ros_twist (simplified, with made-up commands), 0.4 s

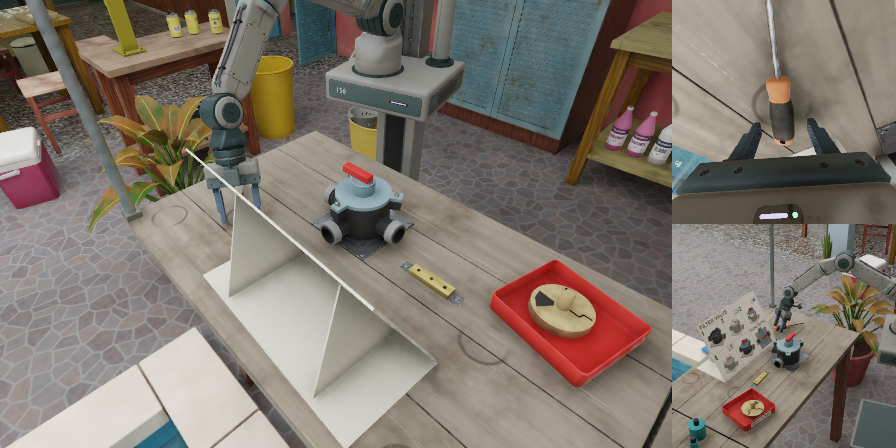R 743 34 21, 24 24 -94, -68 73 1, 65. Camera 1201 613 581, -63 -44 -65, -55 83 -3

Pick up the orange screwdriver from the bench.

twist: {linear: {x: -0.001, y: -0.003, z: 0.000}, angular: {x: 0.00, y: 0.00, z: 0.00}}
gripper: {position: 0.000}
